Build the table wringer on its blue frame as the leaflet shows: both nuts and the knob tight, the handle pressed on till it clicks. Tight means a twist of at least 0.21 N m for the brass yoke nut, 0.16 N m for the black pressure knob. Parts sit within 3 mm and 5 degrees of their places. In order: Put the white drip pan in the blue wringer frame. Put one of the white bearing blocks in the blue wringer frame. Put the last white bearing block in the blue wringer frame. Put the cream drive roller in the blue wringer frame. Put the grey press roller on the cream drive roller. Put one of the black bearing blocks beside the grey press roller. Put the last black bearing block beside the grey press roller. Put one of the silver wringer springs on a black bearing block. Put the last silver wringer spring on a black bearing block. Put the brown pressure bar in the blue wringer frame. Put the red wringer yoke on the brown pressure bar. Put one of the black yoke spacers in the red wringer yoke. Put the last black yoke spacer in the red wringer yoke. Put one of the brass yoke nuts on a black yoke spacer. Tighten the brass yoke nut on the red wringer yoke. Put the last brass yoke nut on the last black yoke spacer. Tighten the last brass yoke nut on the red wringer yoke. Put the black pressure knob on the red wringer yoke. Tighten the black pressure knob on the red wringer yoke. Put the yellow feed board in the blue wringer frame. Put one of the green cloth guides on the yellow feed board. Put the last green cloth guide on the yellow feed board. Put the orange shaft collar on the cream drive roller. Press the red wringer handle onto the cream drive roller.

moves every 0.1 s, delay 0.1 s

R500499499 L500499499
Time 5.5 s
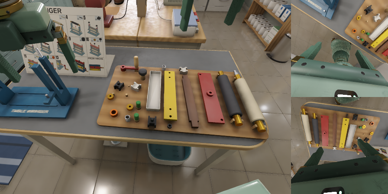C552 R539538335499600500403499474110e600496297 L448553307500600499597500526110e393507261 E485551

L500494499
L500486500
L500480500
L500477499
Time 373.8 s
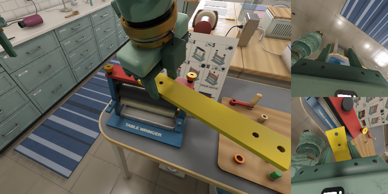C546 R506549304522594525561467572050e566492280 L400555340500600500507500600054e379516272 E507545

R445492494501485500500
R445494494501486500500
R445496496501486500500
R454506505502486500500
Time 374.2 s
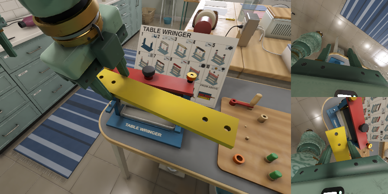C546 R482546302517594530543466583050e545492277 L400555340500600500507500600054e379516272 E507545

R469522519502486500500
R487534529501490500500
R502539533
R510542532
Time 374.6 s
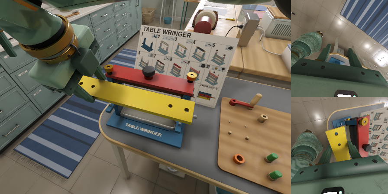C546 R474560313512593533531464588050e538501282 L400556340500600500507500600054e379516272 E507545

R511544529501499500500
R510546525
R508546520500500500500
R506541513
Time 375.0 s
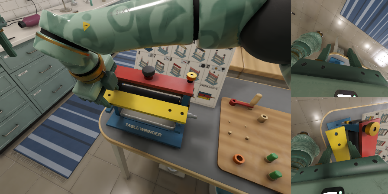C546 R478580325512593534530464588050e540514288 L400555340500600500507500600054e379516272 E507545

R504532506
R502521502
hold
hold
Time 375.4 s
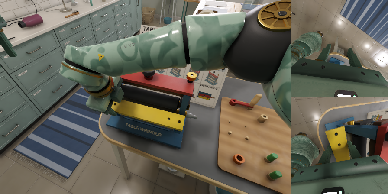C546 R479590327512593534531464588050e540520290 L400555340500600500507500600054e379516272 E507545

R501499499
hold
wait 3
R501499501
R502500503501500499500
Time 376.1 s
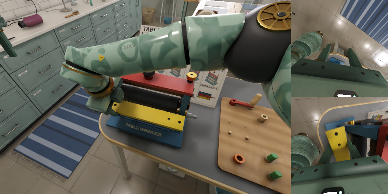C546 R479590327512593534531464588050e540520290 L400555340500600500507500600054e379516272 E507545

R503501504501501499500
R502500504501501499500
R502501503
R502502502500500499500
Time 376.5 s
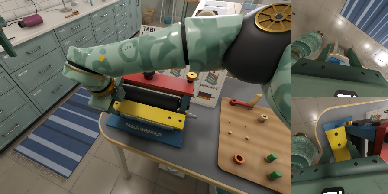C546 R480591329513593535531463587050e540521290 L400555340500600500507500600054e379516272 E507545

R501503501
R500504500
R500504499
R501504499
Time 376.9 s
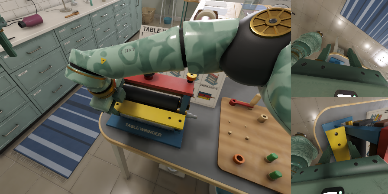C546 R480593329514593535531463588050e539522290 L400555340500600500507500600054e379516272 E507545

R501504500
R501503500498500501500
R500503500496499501500
R500503499495500501500
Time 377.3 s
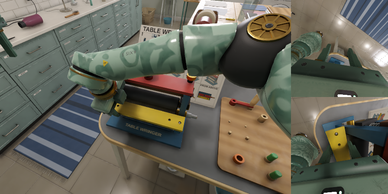C546 R480595329513594532532466589050e540524291 L400555340500600500507500600054e379516272 E507545

R500504499497499501500
R500504499
R500503499500500500500
R500499500
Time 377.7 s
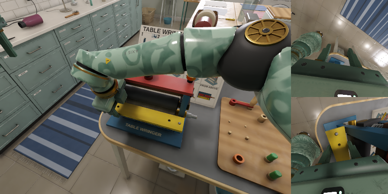C546 R480595329512595529532469590050e540525291 L400555340500600500507500600054e379517272 E507545

hold
hold
R500499499
hold
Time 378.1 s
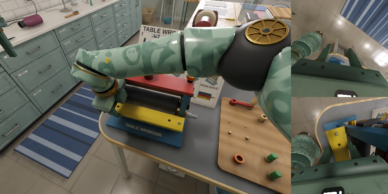C546 R480595329511595529532469590050e540525291 L400555340500600500507500600054e379516272 E507545

hold
R500500499500500500511
hold
hold
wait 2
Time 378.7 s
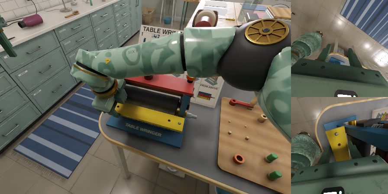C546 R480596329512595529532469590061e540525291 L400555340500600500507500600054e379516272 E507545

R501499500
hold
R499489497
R497475492
R495466484499501500500
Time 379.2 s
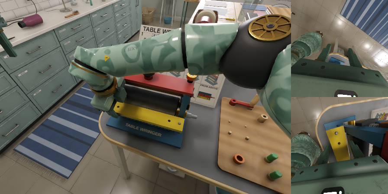C546 R480590328511595529532469590061e540521290 L400556340500600500507500600054e379516272 E507545

R492463476498503499500
R489472465497504498500
R486486454497505498500
R494495451496505498500
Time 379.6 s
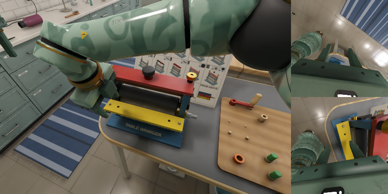C546 R475579313515596525536471589061e537512286 L400556340500600500507500600054e379516272 E507545

R508498452496505498500
R527499465496506498500
R544500481495506498500
R553500492495505498500
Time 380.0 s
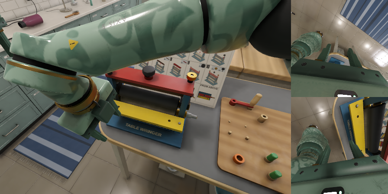C546 R485578298519596518543475587061e545508287 L400555340500600500507500600054e379516272 E507545

R555500496495505498500
R555500497495506498500e550500504
R555500497495506498500e550502501
R555500498495506498500
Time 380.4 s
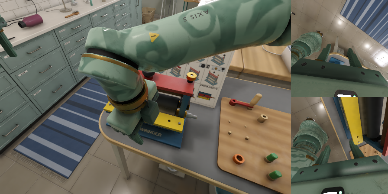C546 R509578296522597510549480585061e567508289 L400556340500600500507500600054e379517272 E507545

R555500498496506498500
R555500498496505497500
R555500497495505498500
R555500497495506498500
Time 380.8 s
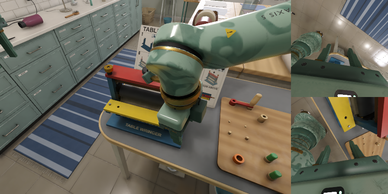C546 R533578296524597502555484582061e589507284 L400556340500600500507500600054e379517272 E507545

R555500498496506498500
R555500498496506498500
R554500497495505498500
R554499497495505498500
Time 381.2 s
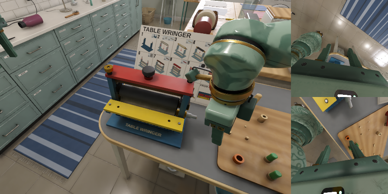C546 R557578295526596494562488578061e608508273 L400556340500600500507500600054e379517272 E507545

R555499497495506499500
R555500497496506499500
R554501498496505498500
R553505498495505498500
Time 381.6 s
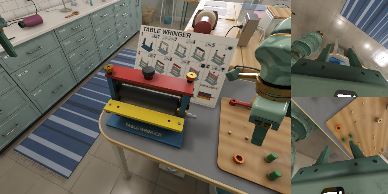C546 R581578294526596486568492573061e622509259 L400556340500600500507500600054e379517272 E507545

R552511497495505499500e522515475
R548521497496505499500e519524482
R541531497496506499500e516529488
R531539498496505499500e511530496
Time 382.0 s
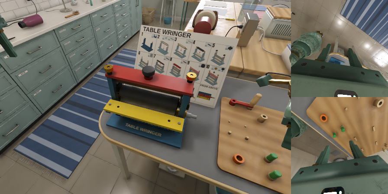C546 R601587293524594477574497567061e631519250 L400555340500600500507500600054e379517272 E507545

R520543498496505499500e506529502 Le500500500
R511539497497504499500e503523504
R505531497498503499500
R502518499
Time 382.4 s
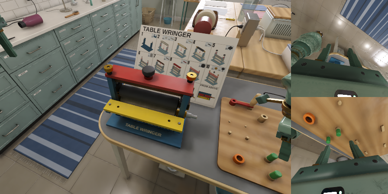C546 R607603292523593471578500562061e632529252 L400555340500600500507500600054e379517272 E507545

R500506499500500500500
hold
hold
hold
hold
